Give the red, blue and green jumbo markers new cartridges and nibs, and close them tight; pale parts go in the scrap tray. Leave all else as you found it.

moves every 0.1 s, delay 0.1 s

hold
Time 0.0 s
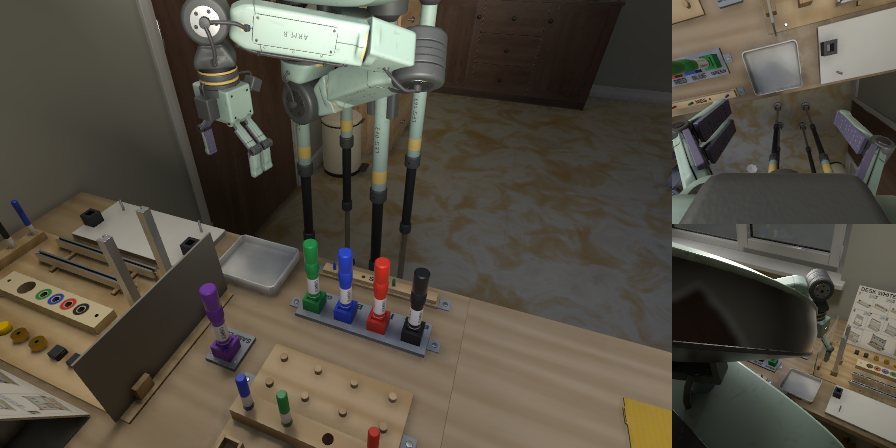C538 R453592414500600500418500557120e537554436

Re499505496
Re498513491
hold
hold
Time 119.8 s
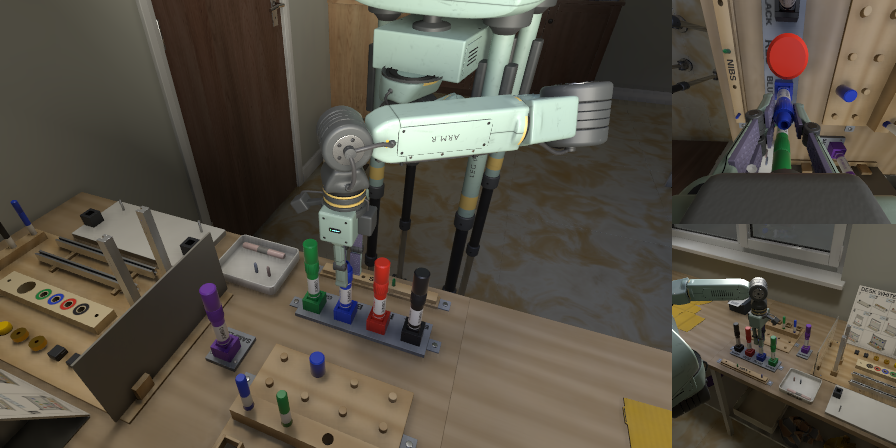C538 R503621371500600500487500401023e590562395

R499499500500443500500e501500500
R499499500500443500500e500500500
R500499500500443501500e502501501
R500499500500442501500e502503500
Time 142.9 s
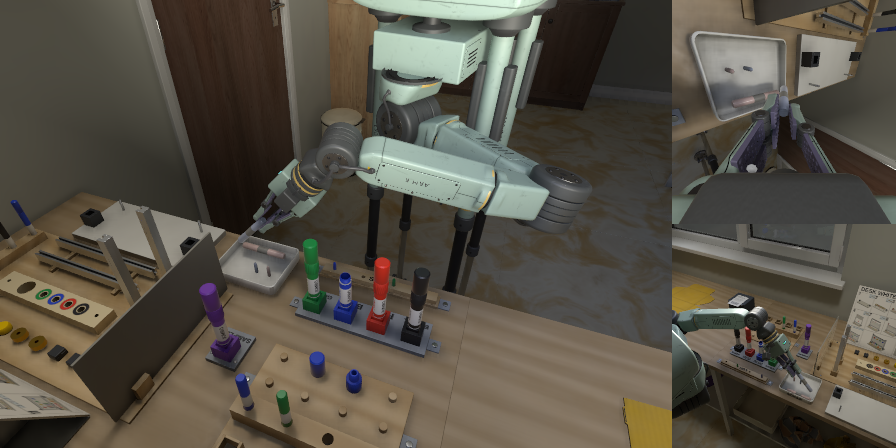C538 R463622410438574526431433528013e589597388

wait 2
R500507500
R500514500
R499517500
R500516500500500500516
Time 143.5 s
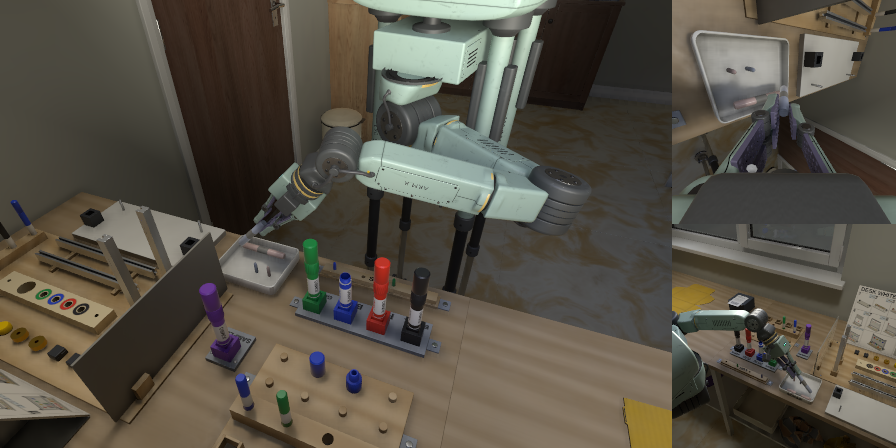C538 R463626410438574526432433528013e589599388

R500511499
R500505499
hold
hold
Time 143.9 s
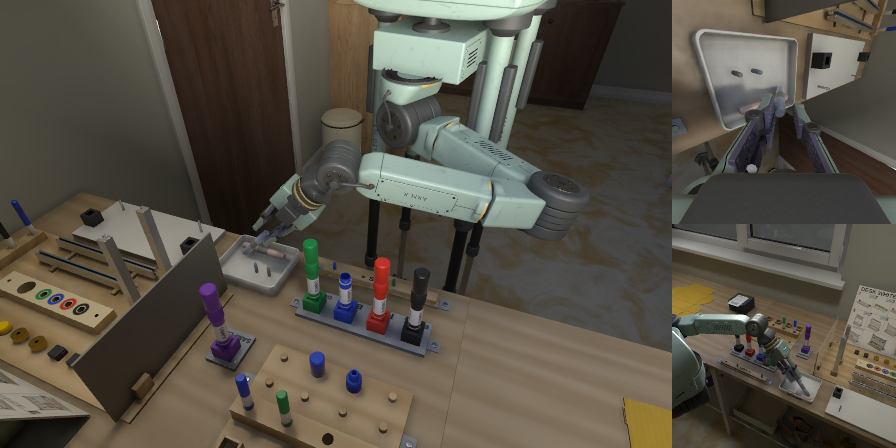C538 R463629410438574526432433528029e590601388

hold
R506493498
R512485494500500499500
R515478484499500496500
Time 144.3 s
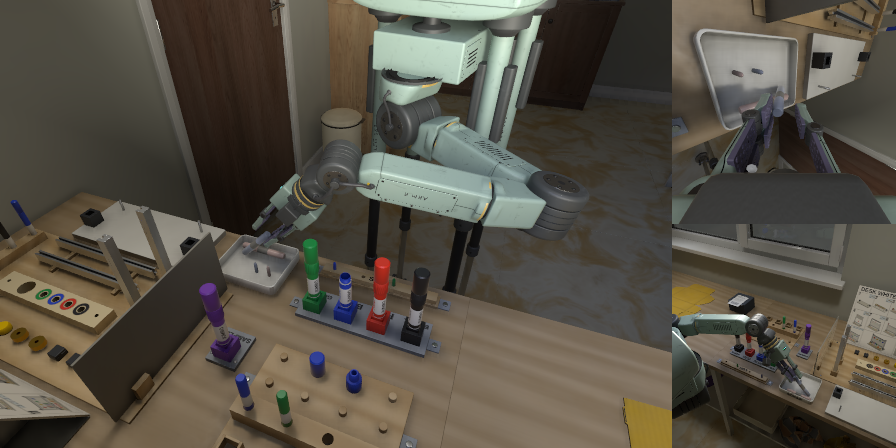C538 R466626409438574526431433528029e592600390

R514476474497500492500
R510477465496500490500
R505478457496500489500
R502482451495500489500
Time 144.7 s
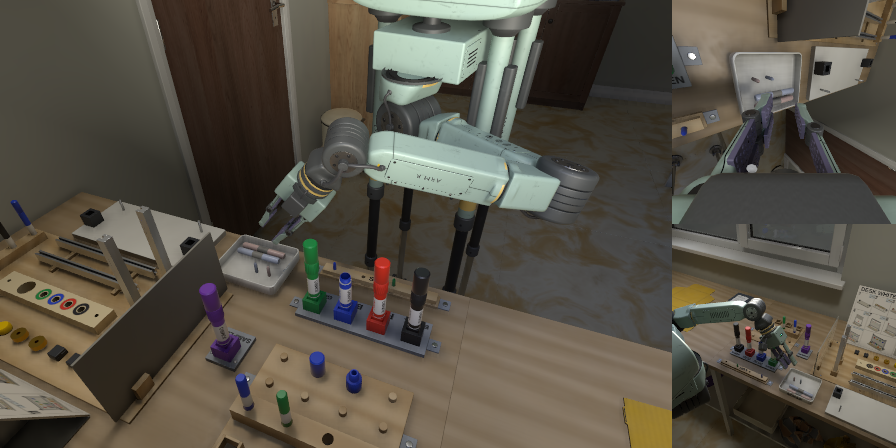C538 R470617397447582522424443531029e589588388

R500485449495500489500
R498488449495500489500
R497491450495500489500
R497494449495500489500e470474491
